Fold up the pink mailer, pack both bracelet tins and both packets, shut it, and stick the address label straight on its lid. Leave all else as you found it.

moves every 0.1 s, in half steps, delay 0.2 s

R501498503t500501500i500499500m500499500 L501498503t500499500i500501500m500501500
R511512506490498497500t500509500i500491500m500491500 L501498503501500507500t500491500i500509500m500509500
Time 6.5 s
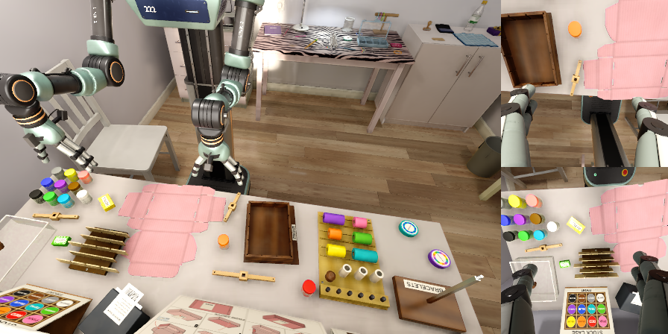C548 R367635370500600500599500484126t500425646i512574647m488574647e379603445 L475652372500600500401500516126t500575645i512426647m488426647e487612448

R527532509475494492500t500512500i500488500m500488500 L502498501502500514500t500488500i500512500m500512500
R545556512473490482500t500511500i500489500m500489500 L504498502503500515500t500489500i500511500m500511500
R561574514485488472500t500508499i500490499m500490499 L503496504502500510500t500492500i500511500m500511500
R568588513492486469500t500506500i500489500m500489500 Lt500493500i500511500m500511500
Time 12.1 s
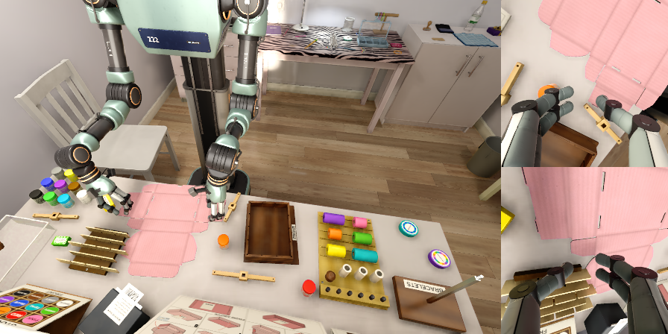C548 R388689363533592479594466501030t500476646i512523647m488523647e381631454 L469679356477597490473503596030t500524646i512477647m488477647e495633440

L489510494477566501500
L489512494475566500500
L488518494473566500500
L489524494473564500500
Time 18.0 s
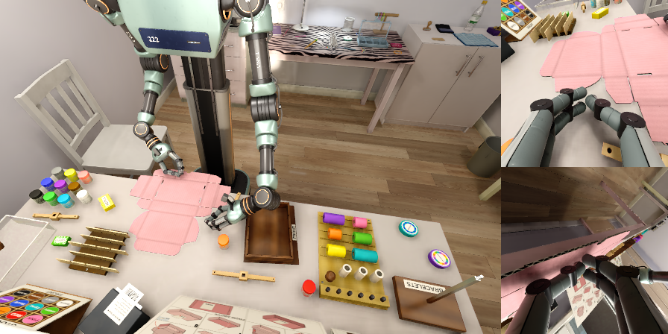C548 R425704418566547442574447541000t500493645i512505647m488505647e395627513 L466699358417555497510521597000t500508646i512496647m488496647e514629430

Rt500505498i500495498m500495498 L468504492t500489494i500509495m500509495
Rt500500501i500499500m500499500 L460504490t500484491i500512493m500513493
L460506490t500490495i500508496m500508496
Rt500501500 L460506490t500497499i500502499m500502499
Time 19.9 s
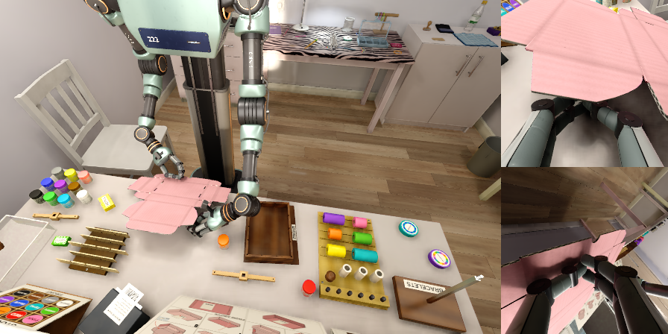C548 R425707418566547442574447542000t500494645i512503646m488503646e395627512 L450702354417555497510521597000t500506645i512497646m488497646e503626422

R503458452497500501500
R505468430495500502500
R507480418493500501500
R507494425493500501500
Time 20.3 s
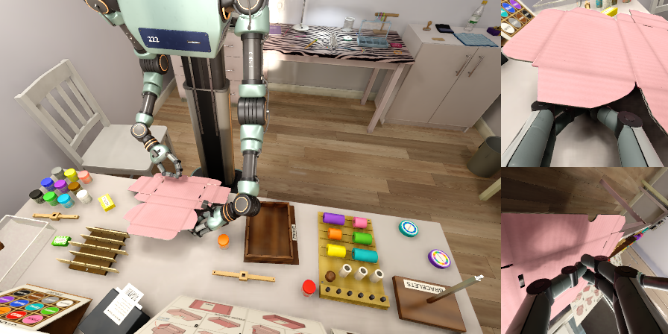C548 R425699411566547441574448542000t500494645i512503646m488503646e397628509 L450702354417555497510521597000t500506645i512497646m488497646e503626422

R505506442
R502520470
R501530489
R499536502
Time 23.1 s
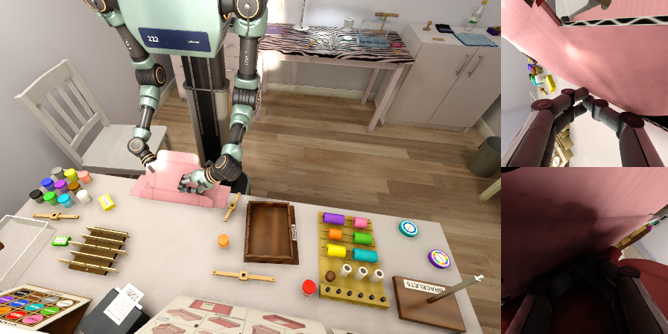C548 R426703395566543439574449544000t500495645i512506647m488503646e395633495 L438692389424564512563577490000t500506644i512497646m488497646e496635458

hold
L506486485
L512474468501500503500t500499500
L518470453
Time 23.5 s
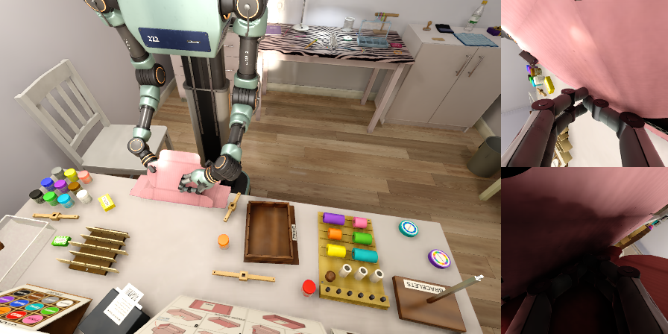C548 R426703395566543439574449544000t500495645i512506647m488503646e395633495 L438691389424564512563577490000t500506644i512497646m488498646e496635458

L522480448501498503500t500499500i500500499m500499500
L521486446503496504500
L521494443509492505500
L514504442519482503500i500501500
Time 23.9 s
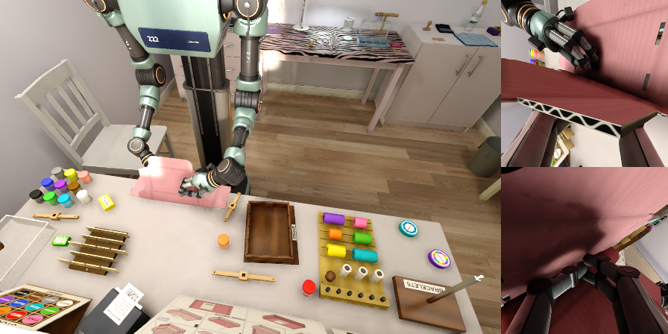C548 R426703395566543439574449544000t500495645i512506647m488503646e395633495 L442687379423562511562578491000t500506644i512497646m488498646e500634449

L512514443530470502500
L512520447538460502500
L521522450540460501500
L546512463527472500500m500501500
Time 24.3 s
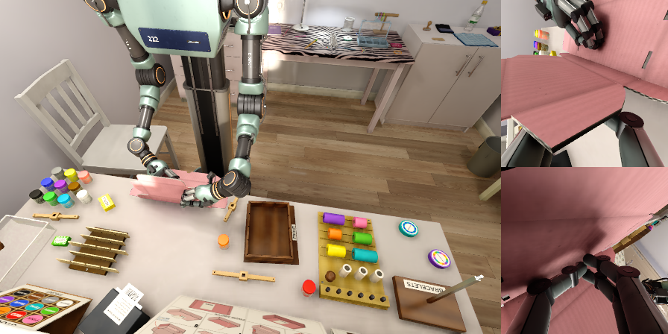C548 R426703395566543439574449544000t500495645i512506647m488503646e395633495 L445689367419559508559578519000t500506644i512497646m488497646e502632438

L572500474513486500500i500502500
L589494490505492498500
L587490507503494499500
L569488545499492497500i500501499
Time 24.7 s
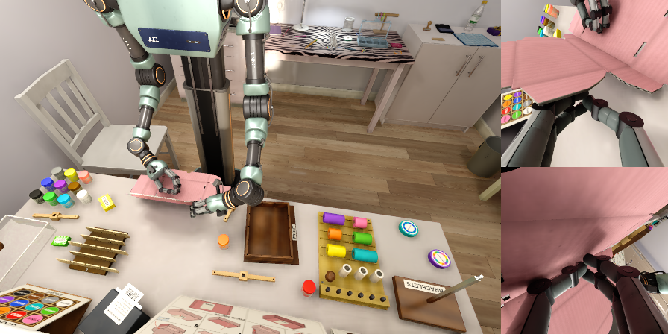C548 R426703395566543439574449544000t500495645i512506647m488503646e395633495 L457690361419558505555574537000t500506644i512498646m488498646e510630433

L545486582496490495500
L529486605494490495500
L524486610493490496500t500499500
L522486604495490497500
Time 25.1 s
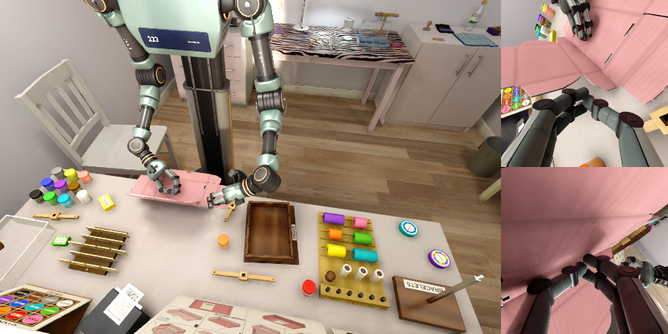C548 R426703395566544439574449544000t500495645i512506647m488503646e395633495 L469687375421561498555573539000t500506644i512498646m488498646e523632453

L521488599495490497500
L516490578496492498500
L511492557496494498500
L506496528
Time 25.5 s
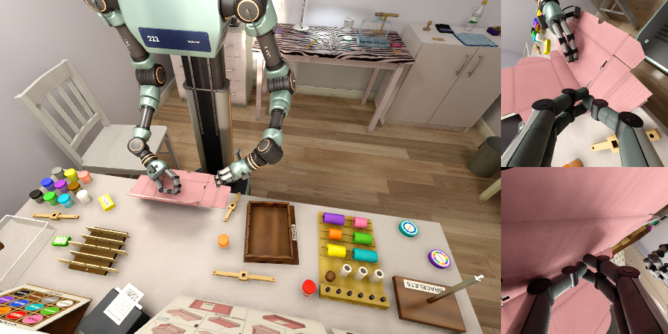C548 R426703395566543439574450544000t500495645i512506647m488503646e395633495 L473685396423563490554574540000t500506644i512498646m488498646e534626475

L503500508
hold
hold
hold
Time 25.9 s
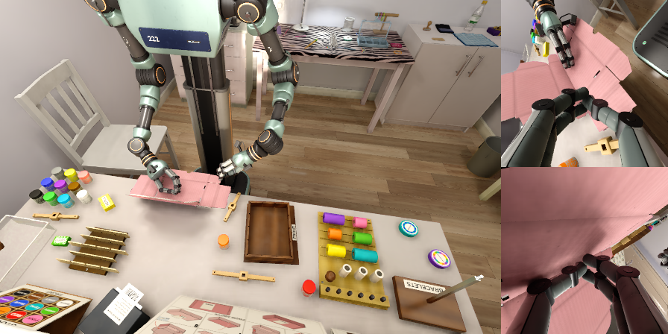C548 R426703395566543439574450544000t500495645i512506647m488503646e395633495 L474684399423563488554574540000t500506644i512498646m488498646e536624479

hold
L499502497
hold
L500502496
hold
L501500498
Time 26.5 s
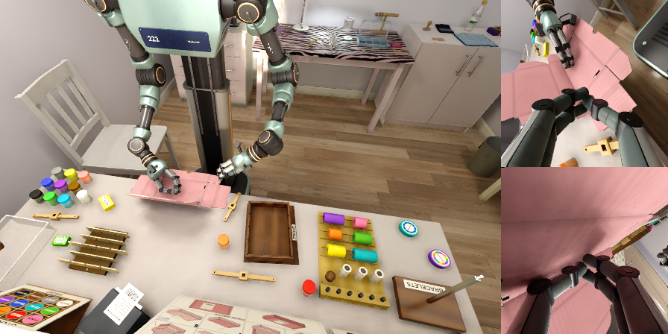C548 R426703395566544439574450544000t500495645i512506647m488503646e395633495 L473685399423563489554574540000t500506644i512498646m488498646e536624479

R503516508t500501499i500495499 L499500502502498501500
R500500509t500496500i500501500m500504500 L486502518506490505500t500503500i500497500m500496500
R494480511504500502500t500486501i500512500m500512500 L469506538512478511500t500511501i500488501m500487501
R489466508514508494500t500482501i500519500m500517500 L452508561519468516500t500517501i500486500m500482500
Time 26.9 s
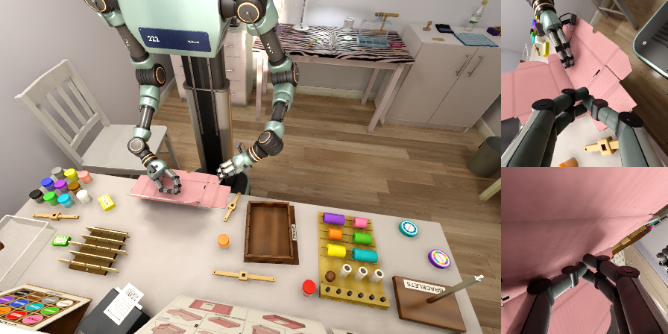C548 R426703395566544439574450544000t500494645i512506647m488503646e395633495 L473685399423562488553574541000t500506644i512497646m488498646e535624481

R484462505528518485500t500481501i500518500m500522501 L441508578521460520500t500515501i500483501m500483501
R484476505541526481500i500513500m500516500 L435512581522458523500i500488500m500489500
R487486504548530478500 L434520579520458522500
R488492501550532477500 L440536559514470516500
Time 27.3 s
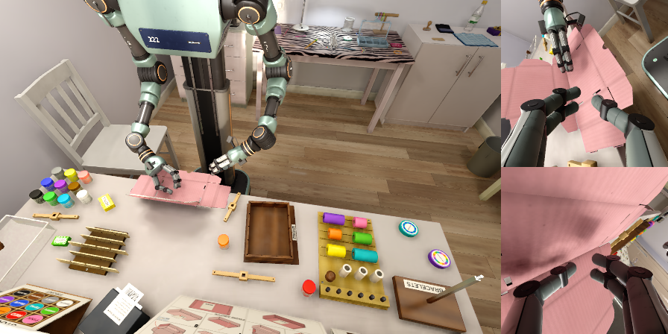C548 R424698396564549441574440530030t500475646i512523647m488522647e397631500 L463686412420555477532572562024t500522646i512482647m488480647e524621498

R489494499551534475500 L447554542508482511500
R488494498551534475500 L452568522500492504500
R489494499551532475500 L458570512496498503500
R492494498551532475500 L467556494496500500500
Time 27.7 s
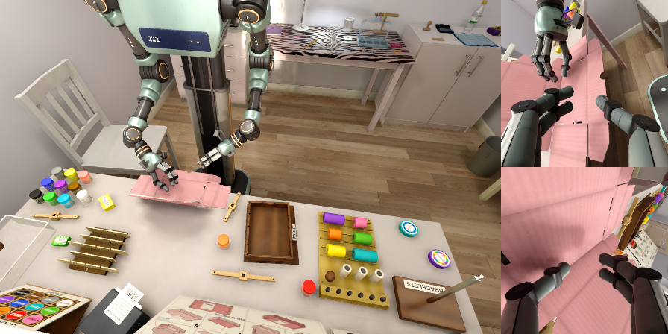C548 R421696397560559446565424489039t500471646i512527647m488528646e398631500 L451695423420549466511569572030t500524646i512477646m488477647e507620505

R496496498551532475500 L477538479496500498500
R504496497551532475500 L485520468
R509498496551532475500 L492508467499498497500
R513498496551532475500 L497500476
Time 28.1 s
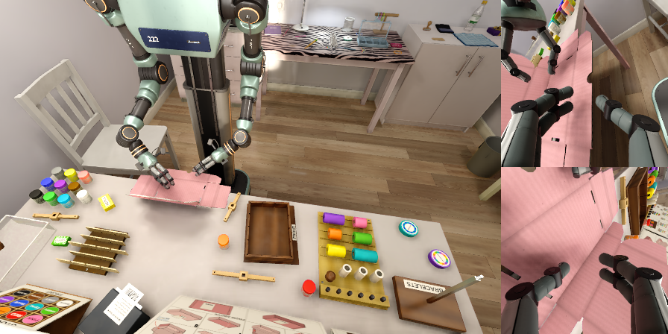C548 R419695396560567455544426448040t500471646i512528647m488528646e397632496 L445706421420548464510571570030t500524646i512477646m488477647e502625499

R513500496550532474500
R514500498550532474500
R514500498551532475500
R515500497552532473500
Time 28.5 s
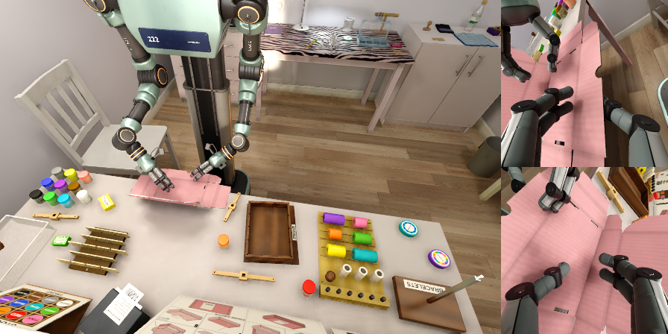C548 R422695396563570466517445418040t500471646i512528647m488528646e397633490 L444706417421548463510571570030t500524646i512477646m488477647e501626497

R513502496549530476500
R509516496538524484500
R504530500523514491500
R502532501511506497500
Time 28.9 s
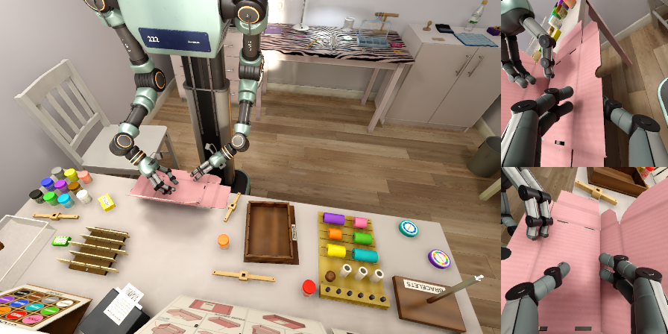C548 R425696395569569476490477403040t500471646i512528647m488528646e396634484 L444706417421548463510571570030t500524646i512477646m488477647e501625497

R501528503503502499500
R500524500
R499522502
R499518502
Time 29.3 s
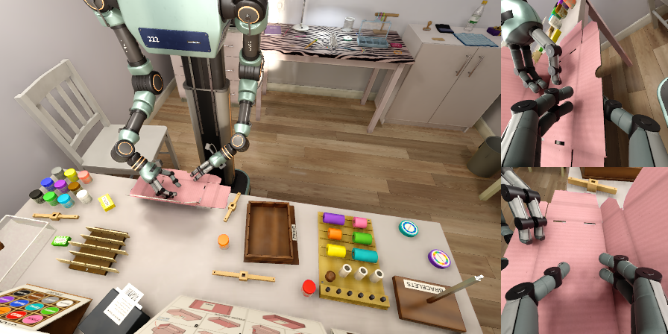C548 R426702395570568478485484402039t500471646i512528647m488528646e395634481 L444706417421548463510571570030t500524646i512477646m488477647e501625497

Rt500499500
hold
R498516499
Rt500498501 L499500497
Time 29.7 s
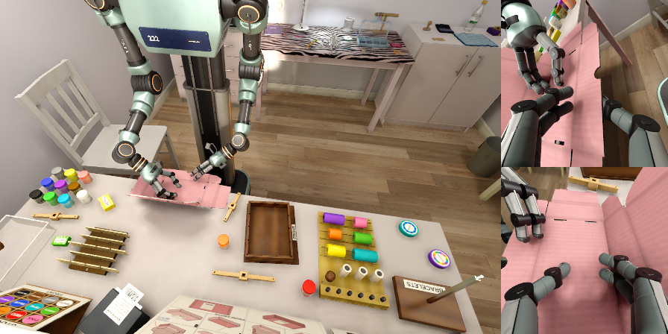C548 R426703395571568479485485402038t500472645i512528647m488528646e394634481 L444706417421548463510571570030t500524646i512477646m488477647e501625497

hold
Rt500498502 L499492497502500501500
Rt500497502m500501501 L500476500504500500500
L499462497505500498500
L498458490505500498500
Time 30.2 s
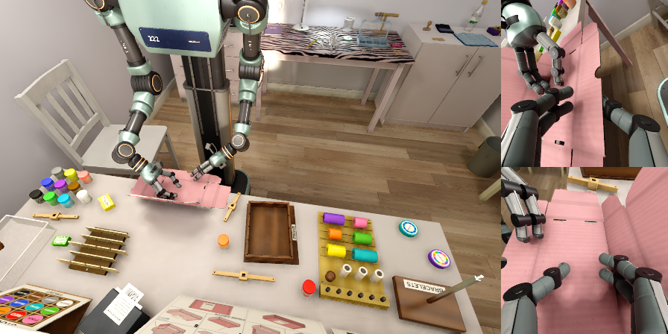C548 R426703395571568479485485402039t500472645i512528647m488528646e394634480 L444705417420548463510571570031t500525646i512477646m488477647e501625498

Rt500497502 L497458480507500499500t500497499
L495462470509500500500t500494498
L493468462512500499500t500492498
L494476456512500499500t500490498
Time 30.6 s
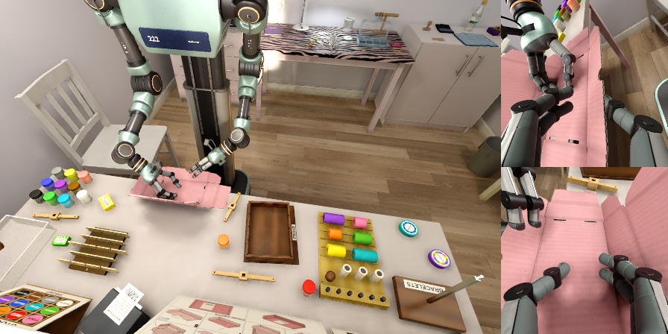C548 R426703395571568479485485402039t500472645i512528647m488528647e394634480 L444697415421551465511567573036t500530647i512477646m488477647e500624500

Rt500496502 L493484453512500499500t500489497
L494494456512500499500t500487497
L495498475505498498500t500487497
Rt500494502 L501500507495498502500t500487497
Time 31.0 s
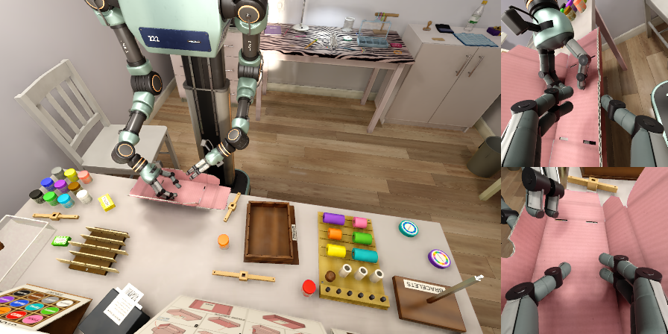C548 R426703395571568479485485402038t500473645i512528647m488528647e394634480 L443694408421554470512561579036t500530646i512477646m488477647e500627494

L505504534486498502500t500487497
L508514545483500502500
Rt500493502 L506524541486500502500
L507530531490500502500
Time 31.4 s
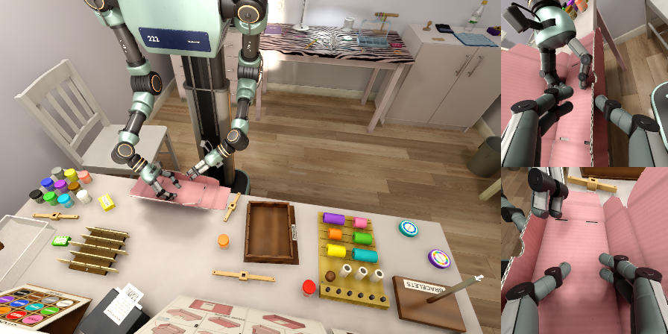C548 R426703395571568479485485402038t500473646i512528647m488528647e394634480 L443694411421553468511564576027t500521645i512477646m488477647e500625499

Rt500492502 L504524518495500502500t500499499
Rt500492501 L503514508t500502500
Lt500507502
Rt500492501 Lt500507502
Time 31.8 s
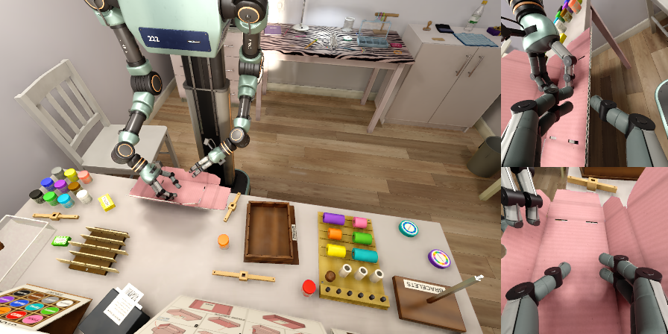C548 R426702395571568479485485402039t500472646i512528647m488528647e394634480 L444699417421549464510569572022t500516643i512477646m488477647e501624500

Lt500506502
R500514504 L508500497t500510501i500493500m500493500
R500510504 L525498495500502500500t500517500i500485500m500485500
R500506504 L541498494502504501500t500523500i500478500m500478500
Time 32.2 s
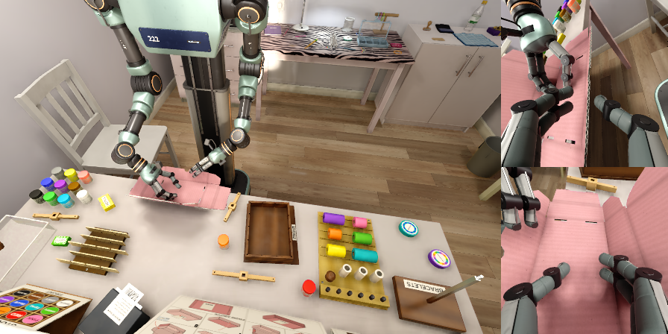C548 R426703395571568479485485402040t500471645i512528647m488528647e394634480 L444700417421549464510569572030t500523645i512477646m488477647e502624500

R500502504 L548498494t500519500i500481500m500481500
R501498507t500493502 L551498493503502499500
R501494507 L551498493504504500500
R503492508499502502500 L548498491509504500500
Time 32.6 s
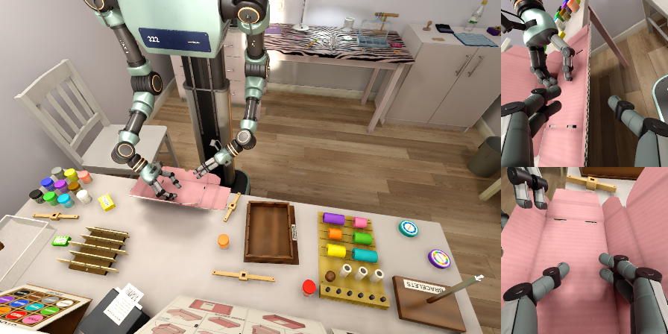C548 R426702394570568478485485402041t500470645i512528647m488528647e395634481 L453699415420549466512568572074t500546646i512456647m488455647e512624498

R504492509t500499501 L545502483513502500500
R504496509500504500500t500505499 L542504475523502499500
R503500506t500506499 L539508468532502499500
R503504504498502499500 L535510464538502497500
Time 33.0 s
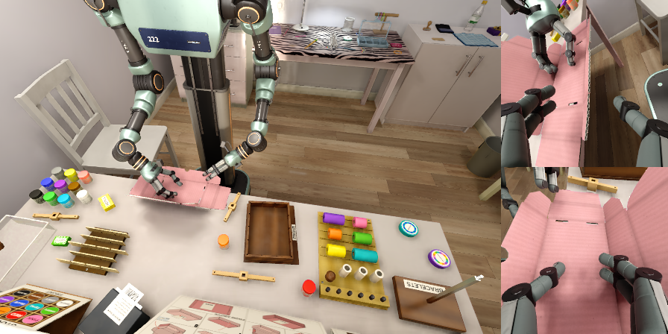C548 R426701396569569477484484403046t500465647i512528647m488528647e396634484 L463700413419552472513562577080t500549646i512453647m488452647e522625492

R502506501t500503499 L534510461540504496500
R499508502 L528510463540504496500
R497506501 L518510465539502498500
R497506501 L502508474532502499500
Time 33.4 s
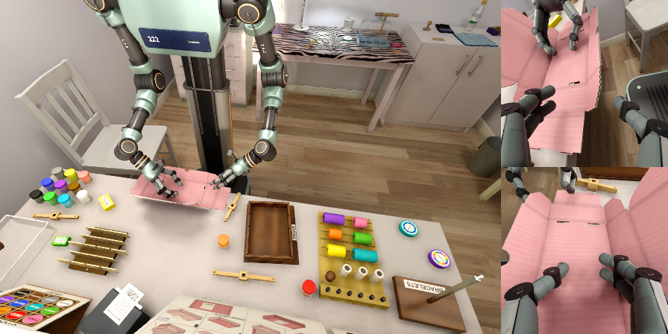C548 R427702397569568476482484403040t500471646i512528647m488528647e396634484 L470702405420559490516539591080t500549646i512453647m488452647e526629478

R497508501 L482504486519502499500
R497512501 L465502498
R497514501 L461500502
R497514501 L469498504
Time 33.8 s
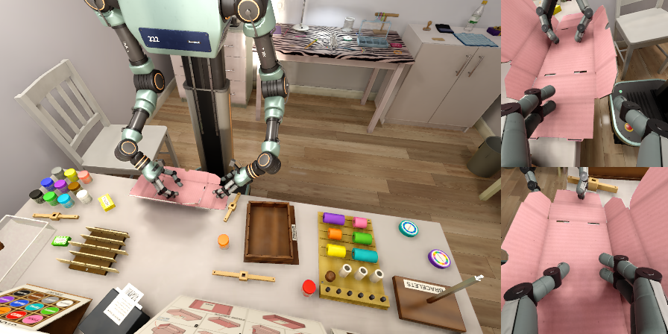C548 R427702397569568476482484403040t500471645i512528647m488528647e396634484 L470703401420560502518520596080t500549646i512453647m488452647e523631470

L484498501
R497514501498500504500t500499501
hold
Rm500499499
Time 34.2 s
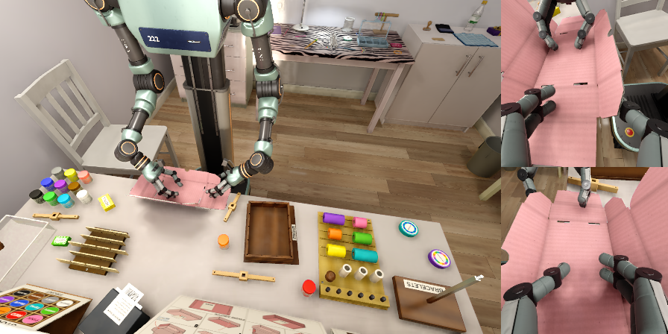C548 R427703397570568477482485403039t500472645i512528647m488528647e396634483 L464703402420560502518521596080t500549646i512453647m488452647e519632471

L501494494
L501482480505500498500
Rt500498502 L496472469508500497500
L484470465513500498500
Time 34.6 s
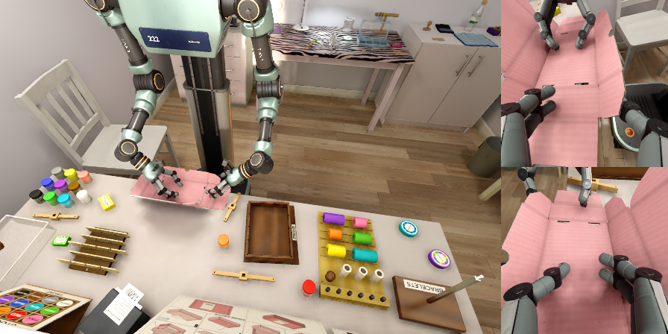C548 R427703397570568477482485403039t500472645i512528647m488527646e396634483 L465703401420560502518520596080t500549646i512453647m488452647e520632470

L473472470513500498500
L465476477514500498500t500499500
L457484487513500498500t500498500
L453492496513500498500
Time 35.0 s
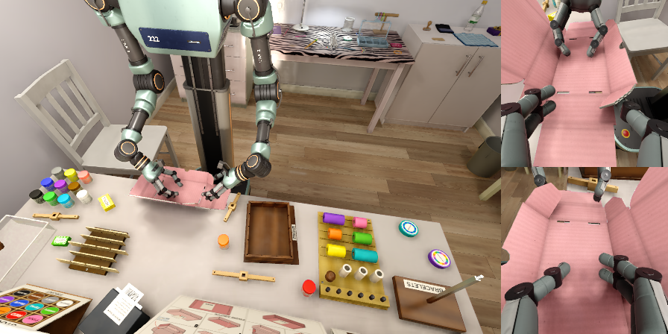C548 R427702397570568477482485403039t500472646i512528647m488527646e396634483 L460696395421561508518511598081t500550646i512453647m488452647e516633464

Rt500497501 L453502505510500498500
L458510512507498499500
L465514516505498498500t500499500
L476516517505500498500
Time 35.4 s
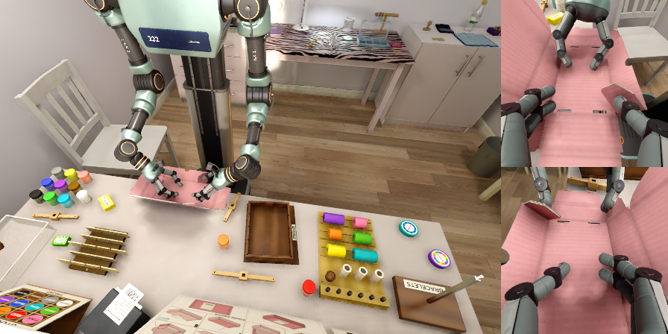C548 R427702397570568477482485403039t500471646i512528647m488527646e396634483 L452696395422562512518504598080t500549646i512453647m488452647e510635462

L489510503
L509494482497500501500
L529484466495500502500
L548484464495500502500
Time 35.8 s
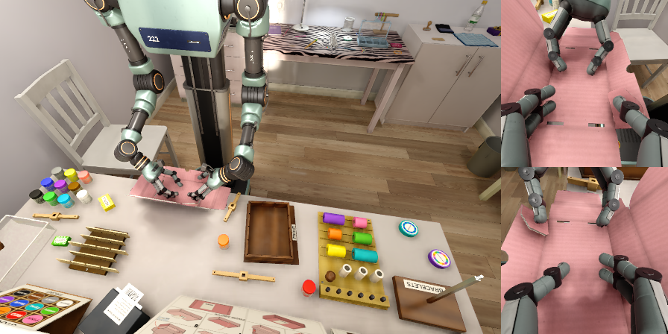C548 R427702397570568477482485403039t500471645i512528647m488527646e396634483 L449698396422562513518502598079t500548646i512453647m488452647e506635462

L560490471496500500500t500501500
Rt500497501 L567494479496500500500
L569500480500500500500
L567506476510500498500
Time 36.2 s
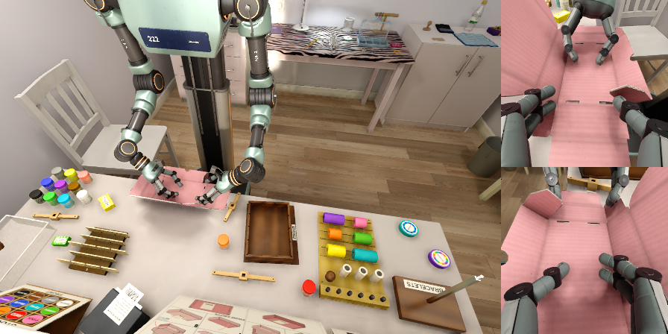C548 R427702397570568477482485403039t500471645i512528647m488527646e396634483 L459696390422562511518505598079t500548646i512453647m488452647e512634458

L545512469522500496500
L513520466538500493500
L479520476538500493500
L458510489522500496500
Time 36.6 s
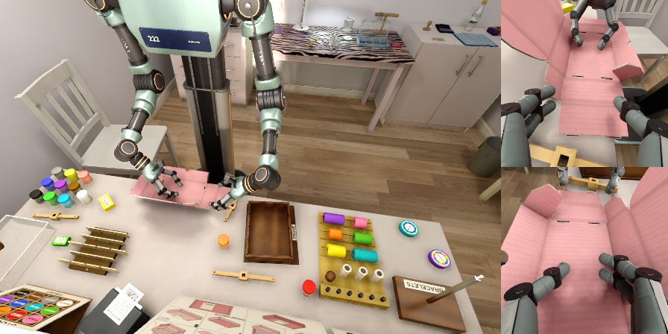C548 R427703397570568477482485403039t500471645i512528647m488527646e396634483 L470698384423561520518491598079t500549646i512453647m488452647e518632446

L460500513505500498500
L472492533494500499500
L473488547490502502500i500505501
Rt500498502 L470486554489504503500i500508501
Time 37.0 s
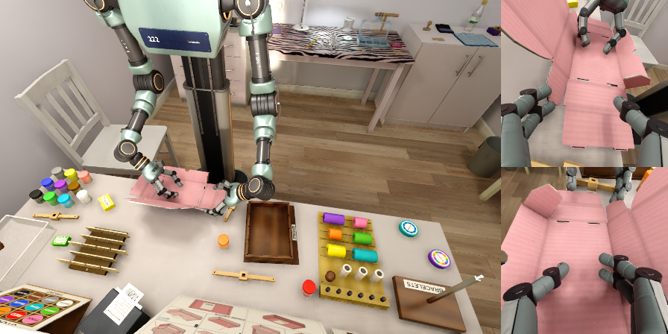C548 R427703396570568478483486403040t500471645i512528647m488527646e395634483 L465698384424561523516483597083t500549646i512446645m488450646e514632444

L462490552491506504500i500510502
L459498544492506503500i500511502m500501500
L457496527490504502500
L458498516492502503500i500505501
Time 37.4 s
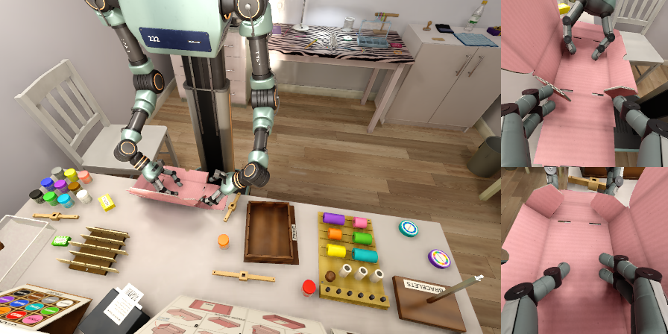C548 R426702397570568477482485403039t500471646i512528647m488527646e396634483 L459696393424562519517491598080t500549646i512452647m488452647e513634456

L458504507492500503500
R500516500 L459508497493500501500i500501500
Rt500497501 L470510493495500502500i500499500
L489508494i500498500
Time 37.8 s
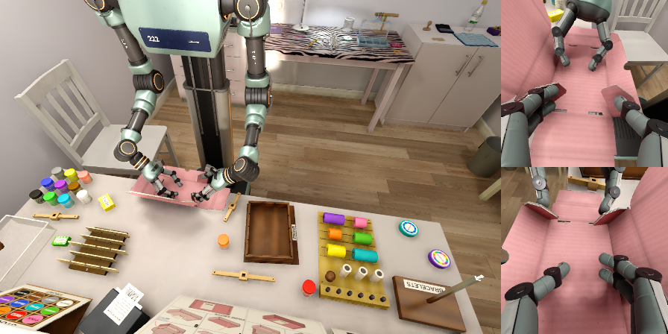C548 R426702397570568477482485403039t500471646i512528647m488527646e396634483 L450697395423562515517498598078t500549646i512457647m488452647e507635460

L520506497498500504500i500497500
Rt500497501 L551500493499500506500i500496500
L573494490501500512500i500496499
L583490484502500514500
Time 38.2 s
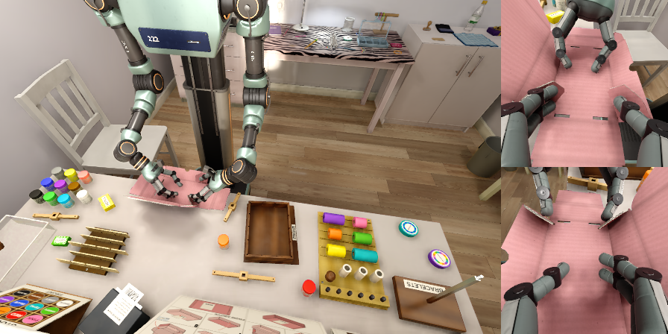C548 R426702397570568477482486403040t500471646i512528647m488527646e396634483 L453698394421560514518500598079t500549646i512455647m488452647e509635459

L579492483502500514500
L566494485502500513500
L547494488503500508500
L523496494
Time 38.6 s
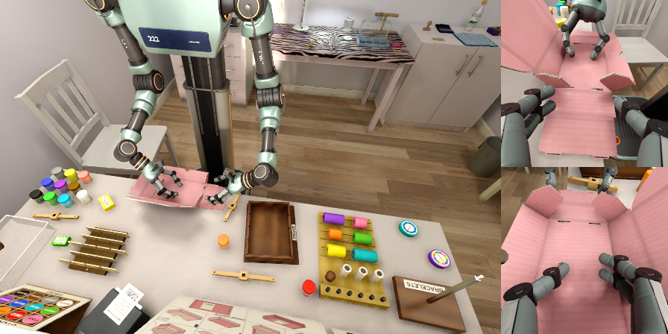C548 R426702397570568477482485403040t500471645i512528647m488527646e395634483 L469696391416552515518500598080t500549646i512452646m488452647e522632454

hold
hold
Rt500498502 L498500499500500500500
Lt500502500i500498500m500498500
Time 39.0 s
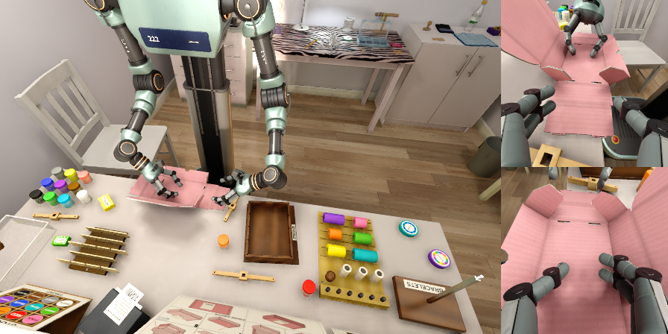C548 R426702397570568477482485403040t500471645i512528647m488527646e395634483 L472695390415550515518500598080t500549646i512452646m488452647e524631453

Lt500515499i500485499m500485499
Rt500498501 Lt500534493i500468495m500468495
Lt500542485i500454485m500454485
Lt500536483i500464485m500463485
Li500478488m500478488
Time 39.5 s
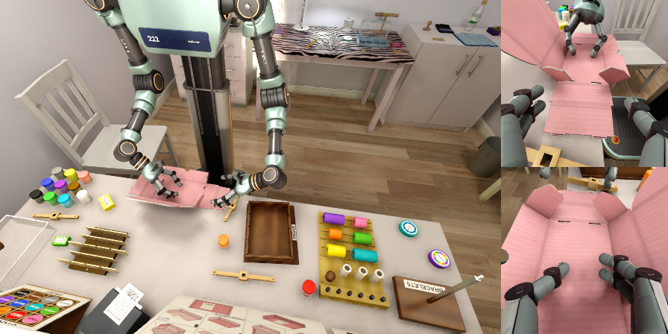C548 R426702397570568477482486403039t500471646i512528647m488527646e395634483 L472695390415550515518500598126t500579640i512422642m488422643e524631453

Lt500511492i500489492m500489492
Lt500507494i500494496
hold
L491506500501500503500t500501498
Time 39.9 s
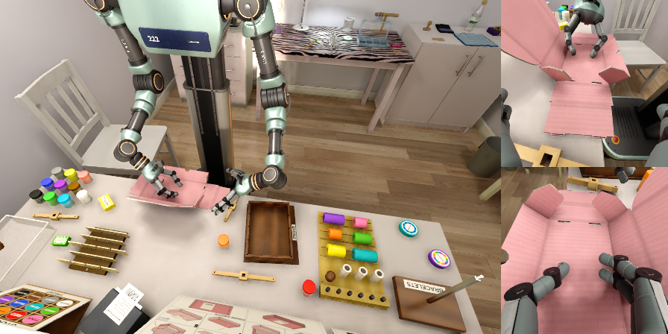C548 R426702397570568477482486403039t500471646i512528647m488527646e395634483 L472695390415550515518500598126t500601627i512400630m488399630e524631453

L473516504502502505500
L456524506503502508500
L449526507502502510500
L452524506502502510500
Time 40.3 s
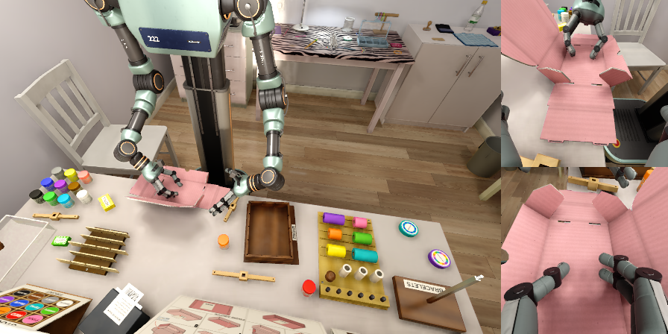C548 R426702397570568477482485403039t500471645i512528647m488527646e395634483 L467698391413547516519500598126t500601626i512398628m488399630e520632451

L453522507503502508500
L453518507502500505500
L458512507501500503500
L461506507
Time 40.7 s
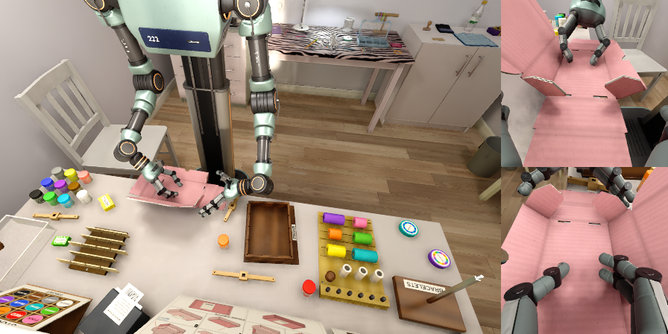C548 R426702397570568477482486403040t500471645i512528647m488527646e395634483 L457702393411541518520500598126t500601626i512398629m488399630e512633448

L463502506
L472502506
L485500503
hold
